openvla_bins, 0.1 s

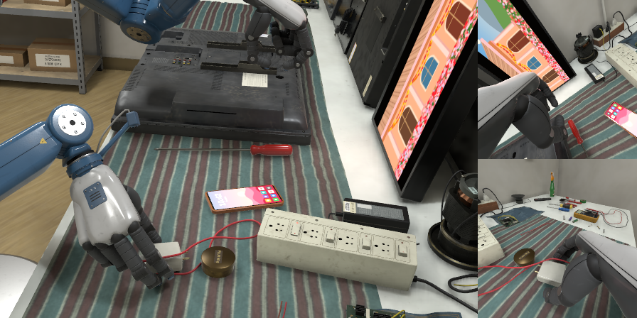R -150 176 1020, 45 71 55, 23 50 -84, 79, tips 22 17 176, 34 117 178, 9 117 178, -14 57 94, -30 56 85. L 84 -202 1249, -6 86 50, -100 -8 1, 11, tips 25 -44 155, 25 -90 157, 9 -62 106, -14 -57 94, -30 -56 84. Camera 699, 6 -86 -50

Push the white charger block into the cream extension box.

128 128 128 128 128 128 134 128 130 128 128 125 128 128 126 128 128 128 128 128 128 128 128 128 128 128 128 128 20 128 128 128 128 128 128 128 128 128 128 128 128 128 128 128
